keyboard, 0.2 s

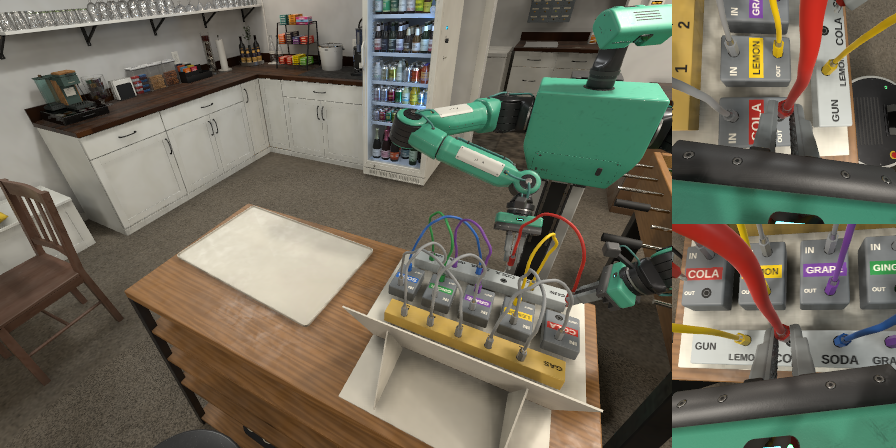R 453 642 717, -22 79 -58, -94 -1 35, 14. L 539 642 568, -48 79 39, 63 1 77, 14. Base. Camera 775, -3 57 82, 100 5 0

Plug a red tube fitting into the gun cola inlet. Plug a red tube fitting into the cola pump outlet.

R> f19 x14 L> f19 x14
